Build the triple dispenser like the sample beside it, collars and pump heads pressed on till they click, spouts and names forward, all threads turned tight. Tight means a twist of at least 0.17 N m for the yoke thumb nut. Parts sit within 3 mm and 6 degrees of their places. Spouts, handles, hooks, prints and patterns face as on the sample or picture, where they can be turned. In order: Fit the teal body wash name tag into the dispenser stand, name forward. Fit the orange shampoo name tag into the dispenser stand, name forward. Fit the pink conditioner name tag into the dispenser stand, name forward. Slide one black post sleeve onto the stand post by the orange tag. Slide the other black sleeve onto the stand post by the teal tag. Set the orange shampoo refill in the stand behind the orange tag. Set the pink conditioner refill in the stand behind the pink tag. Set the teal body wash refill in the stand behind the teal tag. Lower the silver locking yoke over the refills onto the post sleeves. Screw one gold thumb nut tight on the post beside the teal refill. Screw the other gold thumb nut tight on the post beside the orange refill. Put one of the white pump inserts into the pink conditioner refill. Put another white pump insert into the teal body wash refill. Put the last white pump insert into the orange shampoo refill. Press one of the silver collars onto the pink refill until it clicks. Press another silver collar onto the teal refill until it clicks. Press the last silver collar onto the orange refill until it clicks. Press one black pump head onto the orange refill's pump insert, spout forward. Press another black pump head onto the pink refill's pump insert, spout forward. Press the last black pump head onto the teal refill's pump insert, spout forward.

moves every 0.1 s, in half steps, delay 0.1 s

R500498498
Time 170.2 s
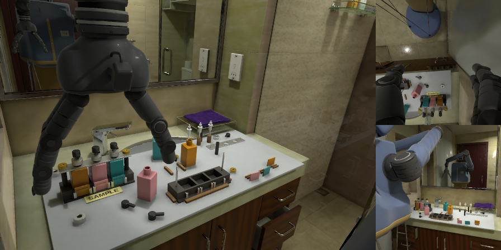C522 R472553332500600501410500456152t500408677i515590678m485590678e546434405

R502498500
R503498504500502500500 B499500503
R506500509 B499501506
R509500513500504500500 B498501509
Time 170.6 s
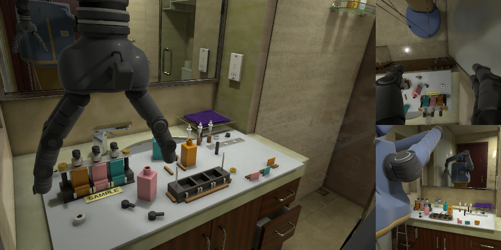C522 R473553332500600500410500456152t500408677i515590678m485590678e546434406

R510498518500504500500 B498502511
R513498522502506500500 B497502513
R516498527502506500500 B497502516
R518498531500508500500 B497502518
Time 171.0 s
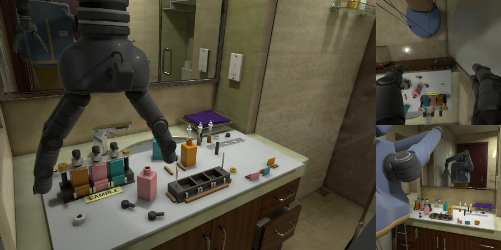C522 R473553332500600501410500456152t500408677i515590678m485590678e545435407

R519498535500508500500 B496503520
R520500537500508500500 B496503521
R522498536500508500500e538500525 B496503522
R522498538502510500500 B495503523
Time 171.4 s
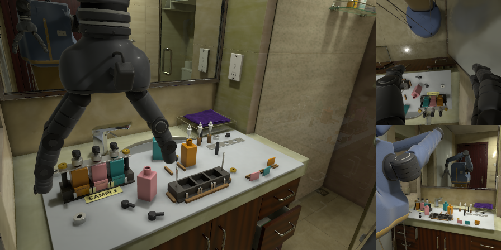C522 R473553333500600500410500456152t500408677i515590678m485590678e544436409

R523498542502510500500 B495503524
R524500540500510498500 B495503524
R522498540500510498500 B495503524
R522498540500508500500 B495503523
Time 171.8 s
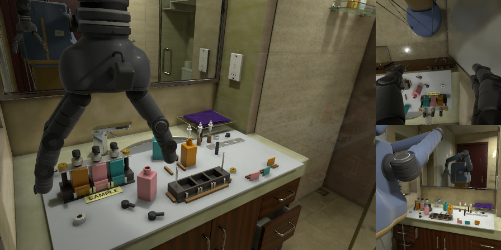C522 R473553333500600500410500457152t500408677i515590678m485590678e541436411

R522498536502508500500 B496503522
R522498536502508500500 B496503521
R519500533502508500500e535500522 B496503520
R516498529500508500500 B496502518
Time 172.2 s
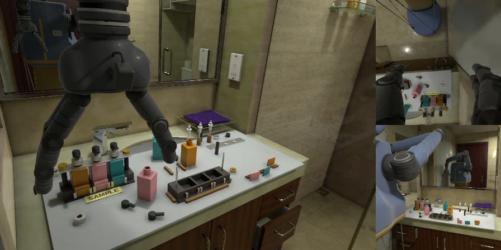C522 R473553333500600501410500456152t500408677i515590678m485590678e540437412

R515498524500506500500 B497502515
R513498522500506500500 B498502513
R509498516 B498502511
R506498511 B498501508
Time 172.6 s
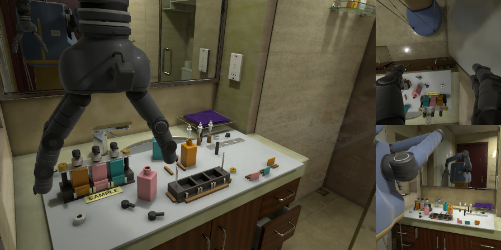C522 R472553332500600500410500456152t500408677i515590678m485590678e539438413

R505498503502502500500 B499500505
R504498499
hold
R500498498
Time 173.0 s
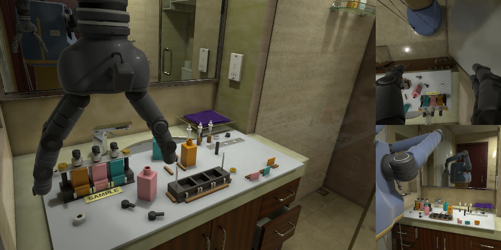C522 R473553332500600501410500456152t500408677i515590678m485590678e538437413

hold
hold
hold
hold
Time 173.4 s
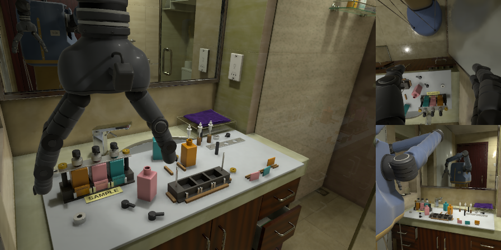C522 R473553332500600501410500456152t500408677i515590678m485590678e538437413

hold
hold
hold
hold
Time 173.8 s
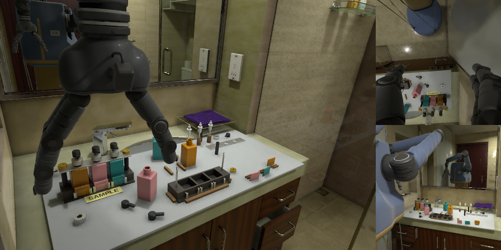C522 R473553332500600501410500456152t500408677i515590678m485590678e538437413

hold
hold
hold
hold
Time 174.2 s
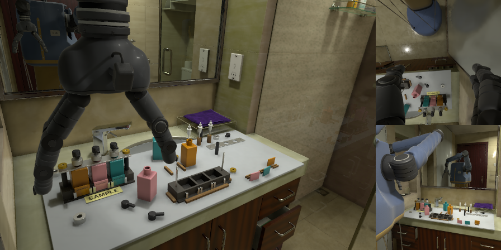C522 R473553332500600501410500456152t500408677i515590678m485590678e538437413

R508494509t500507500i500493500m500493500e522480500
R517492525500498500500t500512500i500488500m500488500e545462499
R532500549500496500500t500511500i500489500m500489500e561478520
R542514567500494500500t500509499i500490499m500490499e570506543
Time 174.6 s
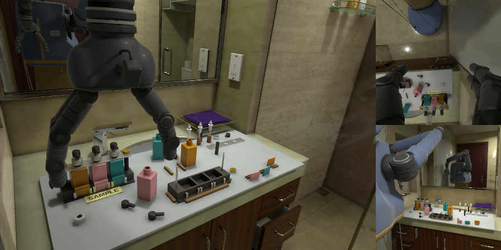C522 R476552338500600501411501455137t500419677i515579679m485579679e546432414

R547524580500492500500t500507499i500489499m500489499e574524554
R547528582500490500500t500506500i500489500m500489500e576528554
R548528578500490500500t500506500i500488500m500488500e575530548
R548530574502490500500t500507500i500487500m500487500e575530546
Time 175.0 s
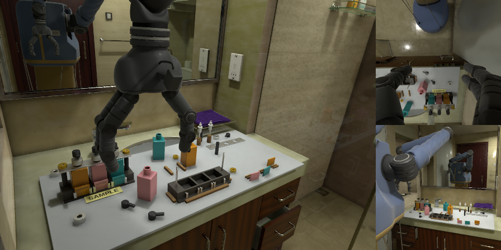C522 R486558356500600500414500449116t500427677i515566678m485566678e562437425

R548528574502488500500t500508500i500488500m500488500e576530542
R548528576502488500500t500508500i500488500m500488500e580532541
R548530578502488500500t500509500i500488499m500488499e581534539
R548530578502488500500t500509500i500488494m500488494e580534533
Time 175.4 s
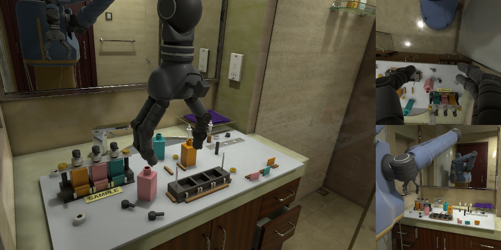C522 R496565372500600500419500442091t500437677i515551678m485551678e578444433

R548528578502488500500t500510500i500488488m500488488e582534530
R546526576502488500500t500510500i500487484m500487484e581534527
R546528578502488500500t500510499i500489488m500489488e580536525
R548528576502488500500t500512492i500489494m500489494e580536521
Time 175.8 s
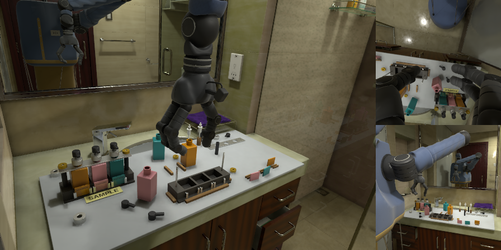C522 R506571390500600500424500434062t500449677i515534662m485534662e596451439

R548528576502486500500t500512486i500490498m500490498e579536517
R548528576502486500500t500512484i500494499m500494499e580536514
R546528578502486500500t500511489i500495500m500495500e578536511
R546528578502486500500t500508495e575536509
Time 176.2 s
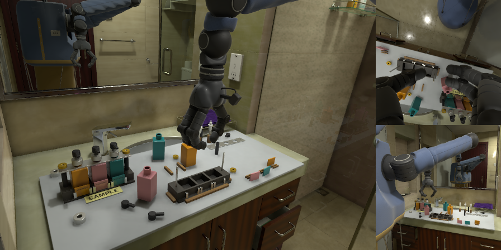C522 R516578407500600500432500427037t500465660i515525660m485525660e612458442

R548530576502486500500t500506499i500498500m500498500e573536506
R548528578502486500500t500505500e570536504
R548528578502486500500t500506500e568536503
R548528578502486500500t500504499i500499499m500499499e563534499
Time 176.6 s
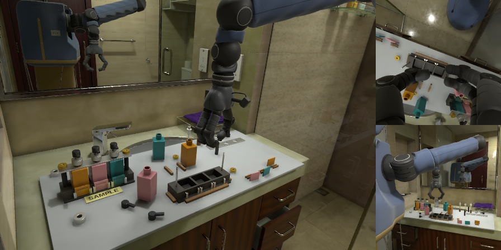C522 R526585424500600500440500420028t500473659i515523660m485523660e627465443

R548528576502486500500t500504499i500497499m500497499e561532498
R548528576502486500500t500500499i500499500m500499500e556532497
R546526578502486500500t500500501i500501501m500501501e555542499
R548528578502486500500
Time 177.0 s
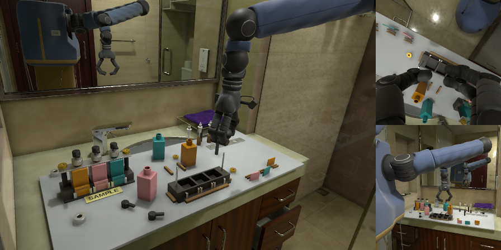C522 R537591441500600499449499414024t500475658i515522660m485522660e639472443

R548528578502486500500i500501500m500501500
R548528576504488499500
R546526576504488499500
R548526578502486500500e531520494
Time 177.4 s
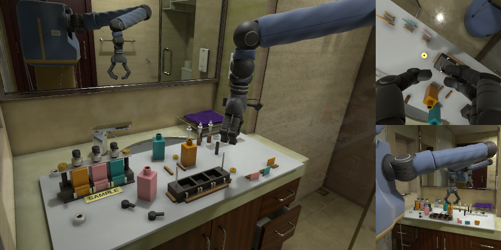C522 R547598458500600500457500410025t500475659i515523660m485523660e648478442

R548526578502486500500e525518495
R548528578502488500500e522516496
R546528576502490500500
R546526576502490500500
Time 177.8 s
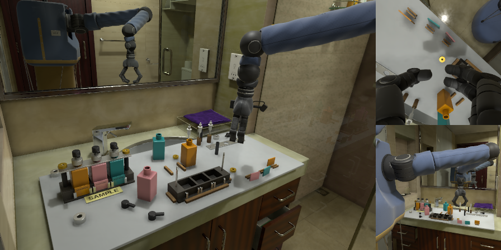C522 R557605475500600499466499406025t500475659i515523660m485523660e652482441

R548526578504488499500
R550528578504488499500
R548530576502490500500e505540505
R546534574502492500500e505544505
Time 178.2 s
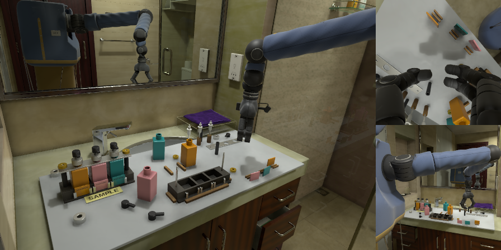C522 R567611492501600499474499403025t500475659i515523660m485523660e654487441

R542542567502492500500
R536546558502492500500
R522542536e489534508
R509532513504498501500e499538504
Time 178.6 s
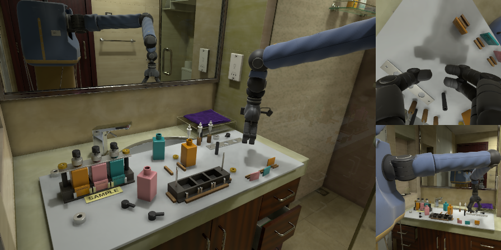C522 R574621505501600499479499402025t500475659i515523660m485523660e653493443

R502516500e500524502
R501502496502498500500e496514503
Re493508504
R499496496500500500500
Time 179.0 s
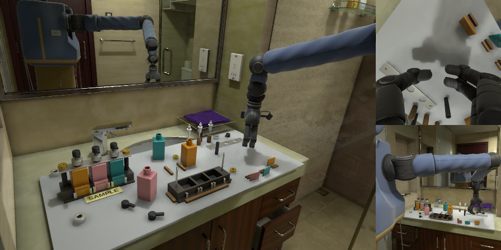C522 R575623505501600500480500402025t500475659i515523660m485523660e654496443

hold
hold
hold
R499496494
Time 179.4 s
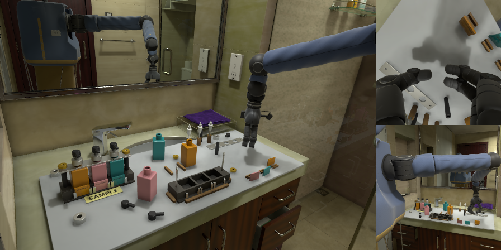C522 R575623505501600500480500402025t500475659i515523660m485523660e654496443

R499494494
R499494494
hold
hold
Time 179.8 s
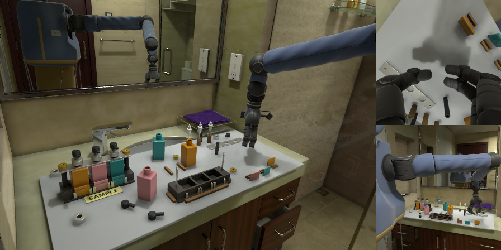C522 R574623505501600500480500402025t500475659i515523660m485523660e654496443

R506496480500490500500
R512494457500476500500
R520494427500454500500
R525492401500438500500e560500474
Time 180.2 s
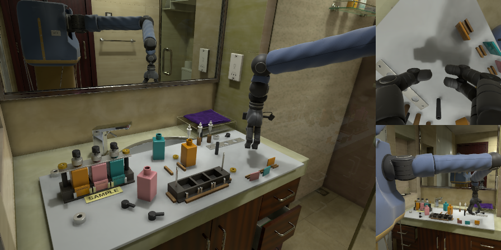C522 R577623497501600500498500400025t500475659i515523660m485523660e661497440

R530492388500430500500e567504468
R530494386500428500500e567510466
R529496392498432500500e559514468
R524494407498440500500
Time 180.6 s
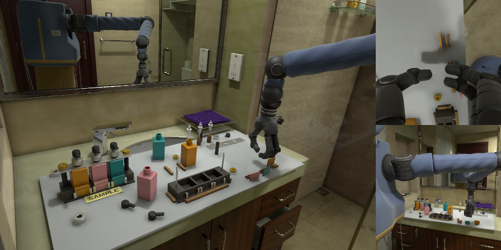C522 R583622474501600501547501412025t500475659i515523660m485523660e676498433

R517496433498458500500
R512496457498474498500
R504496479498488498500
hold
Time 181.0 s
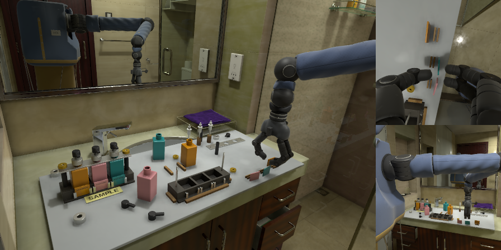C522 R586622464501600500566500425025t500475659i515523660m485523660e681500429

hold
R500496498500500500500
R500498498t500505500i500496500m500496500
R500510498t500506500i500495500m500495500
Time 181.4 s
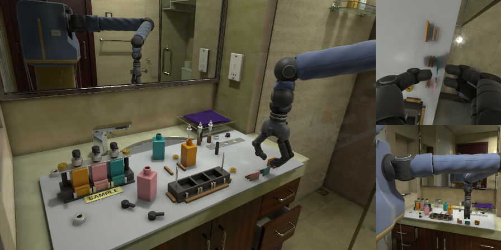C522 R586622464501600500566499425024t500476659i515522660m485522660e681500429

R502524500500502500500i500495500m500495500
R502536500t500504500i500495500m500495500e493520506
R500538500t500503500i500495500m500495500
R500530498t500503500i500495500m500495500
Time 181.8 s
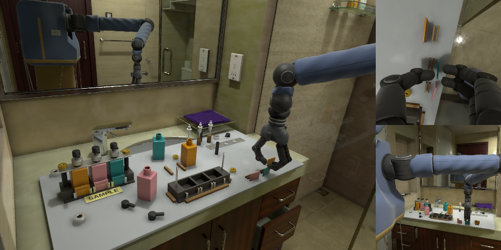C522 R586629464501600500565499424011t500482659i515516660m485516660e679502431

R499518496t500504500i500495500m500495500
R499508496t500504500i500495500m500495500
Rt500504499i500495500m500495500
Rt500504499i500495500m500495500
